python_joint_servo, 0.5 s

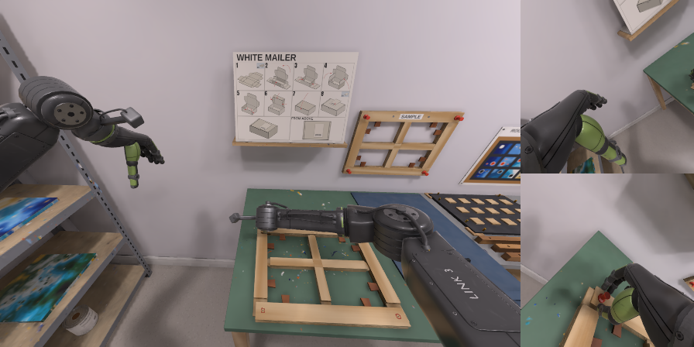R joints 81 11 -103 82 37 -69 87, 582 5 38, 11 -6 -99, 99 0 11, 26, tips 15 27 124, 23 68 125, 6 68 125, -10 41 62, -22 40 56. L joints 93 63 -59 103 75 -92 35, 502 331 337, 1 0 -100, -100 0 -1, 96, tips 15 12 123, 21 -106 124, 4 -106 125, -13 -107 122, -28 -104 102. Torso joints 399. Base. Camera 113 6 589, 84 4 -54, 5 -100 0
right.servo_j([1.419, 0.199, -1.806, 1.431, 0.654, -1.203, 1.514])
right.gripper.move(0.026)
right.move_thumb(0.015, 0.027, 0.124)
right.move_index(0.023, 0.068, 0.125)
right.move_middle(0.006, 0.068, 0.125)
right.move_ring(-0.010, 0.041, 0.062)
right.move_little(-0.022, 0.040, 0.056)
left.servo_j([1.617, 1.107, -1.033, 1.789, 1.313, -1.604, 0.603])
left.gripper.move(0.096)
left.move_thumb(0.015, 0.012, 0.123)
left.move_index(0.021, -0.106, 0.124)
left.move_middle(0.004, -0.106, 0.125)
left.move_ring(-0.013, -0.107, 0.122)
left.move_little(-0.028, -0.104, 0.102)
torso.move(0.399)
base.move(0.000, 0.000, 0.000)

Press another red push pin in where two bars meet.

right.servo_j([1.427, 0.202, -1.800, 1.439, 0.661, -1.211, 1.509])
right.move_index(0.023, 0.067, 0.125)
right.move_ring(-0.010, 0.041, 0.065)
right.move_little(-0.021, 0.040, 0.058)
